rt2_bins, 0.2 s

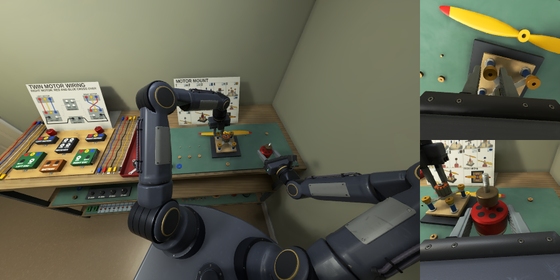R 504 -100 132, 78 57 -26, 59 -81 0, 57. L 563 166 98, 0 0 -100, 56 -83 0, 31. Base. Head 20 52. Camera 45 26 716, 58 21 -79, 35 -94 0

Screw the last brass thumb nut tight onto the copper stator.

0 128 128 128 128 128 128 145 128 128 128 128 126 219 182 128 128 128 128 128
